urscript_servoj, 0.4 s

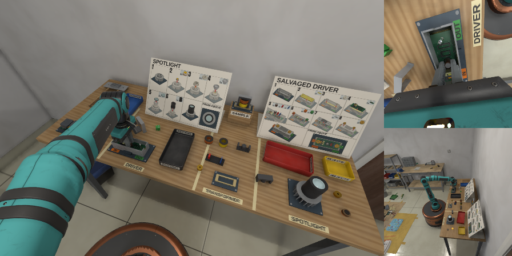R joints -44 -12 121 0 70 -65, 392 319 49, 0 0 -100, -95 -32 0, 14. Base. Camera 158 -193 674, 56 40 -73, 60 -80 2
servoj([-0.7664, -0.2015, 2.1087, 0.0008, 1.2302, -1.1278])
rq_move(222)
set_base([0.000, 0.000, 0.0000])

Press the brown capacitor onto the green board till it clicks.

servoj([-0.7636, -0.1953, 2.1257, 0.0019, 1.2091, -1.1310])
rq_move(255)
set_base([0.000, 0.000, 0.0001])
